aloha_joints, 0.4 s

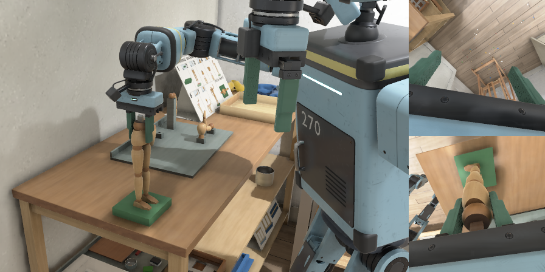R joints 113 33 -99 88 -80 89 3, 510 -179 230, 0 0 -100, 78 -63 0, 40. L joints -5 142 37 101 141 -89 35, 376 278 454, 0 0 -100, 0 100 0, 110. Torso joints 503. Base. Camera 607 781 634, -25 -89 -38, -97 26 4
[-0.079, 2.483, 0.641, 1.763, 2.454, -1.557, 0.619, 1.00, 1.979, 0.580, -1.727, 1.539, -1.391, 1.545, 0.051, 0.36, 0.503, 0.000, 0.000, 0.000]

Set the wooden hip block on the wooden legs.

[-0.076, 2.483, 0.641, 1.764, 2.455, -1.558, 0.620, 1.00, 1.981, 0.581, -1.726, 1.539, -1.391, 1.546, 0.051, 0.60, 0.502, 0.000, 0.000, 0.000]
